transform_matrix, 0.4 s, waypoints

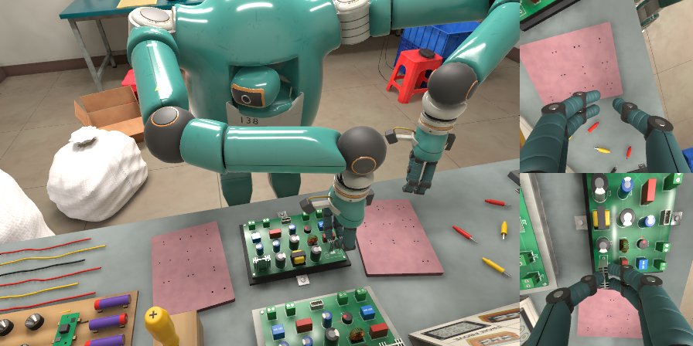R 467 76 74, -5 -1 -100, -100 0 5, 2, tips 0 -10 145, 12 8 146, -12 9 146. L 383 280 107, 0 0 -100, -90 45 0, 17, tips 0 18 145, 12 -16 146, -12 -17 146. Base. Camera 808 -127 594, -73 11 -67, 19 98 -4
right matrix: 0.002 -0.999 -0.052 0.467 -1.000 -0.001 -0.005 0.076 0.005 0.052 -0.999 0.074; gripper: 0.002; thumb: 0.000 -0.010 0.145; index: 0.012 0.008 0.146; middle: -0.012 0.009 0.146
left matrix: -0.445 -0.895 0.000 0.383 -0.895 0.445 0.000 0.280 0.000 0.000 -1.000 0.107; gripper: 0.017; thumb: 0.000 0.018 0.145; index: 0.012 -0.016 0.146; middle: -0.012 -0.017 0.146
base: 0.000 0.000 0.000

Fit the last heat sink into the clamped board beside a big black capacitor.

right matrix: 0.004 -0.999 -0.049 0.467 -1.000 -0.004 -0.003 0.076 0.003 0.049 -0.999 0.068; gripper: 0.000; thumb: 0.000 0.006 0.137; index: 0.012 -0.004 0.141; middle: -0.012 -0.003 0.141
left matrix: -0.445 -0.895 0.001 0.383 -0.895 0.445 0.004 0.280 -0.004 0.001 -1.000 0.107
